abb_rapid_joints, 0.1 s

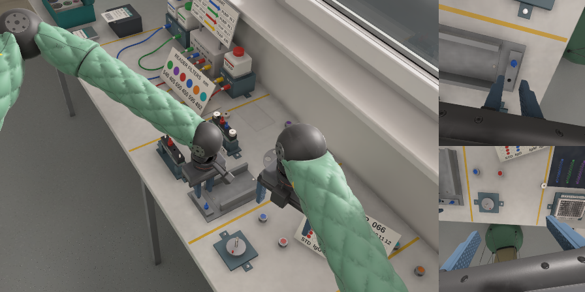R joints 122 55 -100 114 -67 97 -121, 656 -261 294, 0 0 -100, 0 -100 0, 110. L joints 118 25 -119 109 109 -68 147, 703 8 83, 0 1 -100, -96 28 0, 26. Torso joints 506. Camera 154 -476 1072, 53 42 -74, 66 -75 4
T_ROB_R: MoveAbsJ [121.7,54.9,-99.8,114.1,-67.2,97.5,-120.8], vmax, fine, tool0;
T_ROB_R: g_MoveTo 110.0;
T_ROB_L: MoveAbsJ [117.8,25.5,-119.0,108.8,109.2,-68.1,146.8], vmax, fine, tool0;
T_ROB_L: g_MoveTo 25.9;
Set_torso [505.6];

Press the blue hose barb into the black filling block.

T_ROB_R: MoveAbsJ [121.7,54.9,-99.8,114.2,-67.2,97.4,-120.7], vmax, fine, tool0;
T_ROB_L: MoveAbsJ [116.7,23.9,-119.2,109.0,108.2,-66.7,148.6], vmax, fine, tool0;
Set_torso [506.5];
